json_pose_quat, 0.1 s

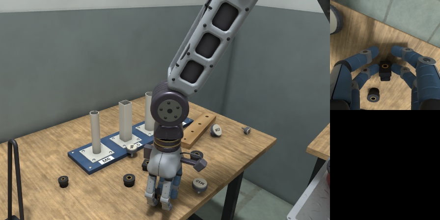R 643 320 786, 0 -1 -100, -39 92 -1, 20, tips 18 -17 146, 18 18 146, -18 18 146, -18 -18 146. Base. Camera 318 695 1261, 60 -67 -44, -72 -69 6
{"arm": {"position": [0.643, 0.320, 0.786], "rotation": [0.003, 0.199, -0.980, 0.004], "gripper": 0.020, "thumb": [0.018, -0.017, 0.146], "index": [0.018, 0.018, 0.146], "middle": [-0.018, 0.018, 0.146], "ring": [-0.018, -0.018, 0.146]}, "base": [0.000, 0.000, 0.000]}

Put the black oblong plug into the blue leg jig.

{"arm": {"gripper": 0.014, "thumb": [0.018, -0.015, 0.146], "index": [0.018, 0.014, 0.145], "middle": [-0.018, 0.014, 0.145], "ring": [-0.018, -0.014, 0.145]}}
